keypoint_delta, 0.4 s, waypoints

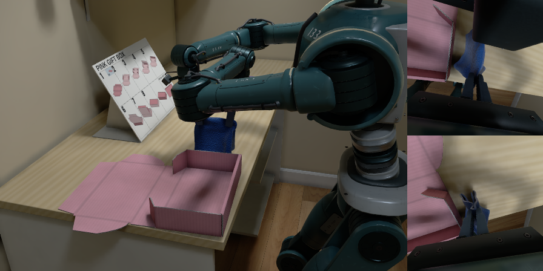R -19 506 1146, 19 98 9, 26 -14 96, 8. L 68 505 1126, -13 98 17, 25 -14 96, 8. Base. Camera 1441, -1 44 90, 100 2 0

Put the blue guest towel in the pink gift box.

R460561324517488566514477554 L460561324515476554518488566 B500500500
